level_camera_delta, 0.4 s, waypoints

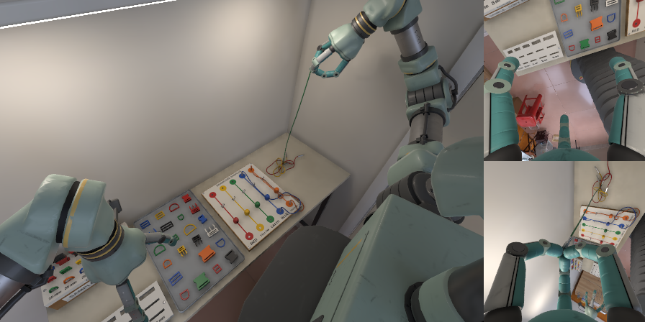R 222 304 664, -50 83 24, 8 32 -94, 3, tips 0 -12 132, 5 5 132, -8 6 132. L -206 467 136, 0 100 0, 62 0 78, 142, tips 0 82 147, 71 -41 147, -71 -41 147. Base. Camera 1537, 0 73 69, 100 1 0

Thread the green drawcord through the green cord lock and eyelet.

R507391491514493517497t500503499i497496497m503498498 L500500500500500500500 B500500500
